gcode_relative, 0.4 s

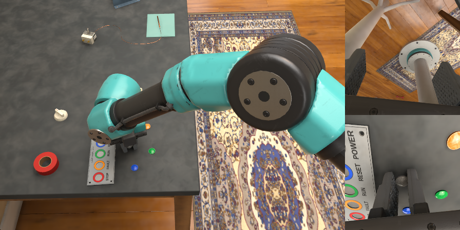R 742 -10 14, 0 0 -100, -32 -95 0, 17. L 652 348 241, 0 0 -100, 0 -100 0, 94. Camera 285 177 764, 49 -36 -80, -61 -79 -2

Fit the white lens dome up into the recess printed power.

T1 G91 G1 X0.0 Y0.0 Z12.1 A0.0 B0.0 C0.0 S14.0
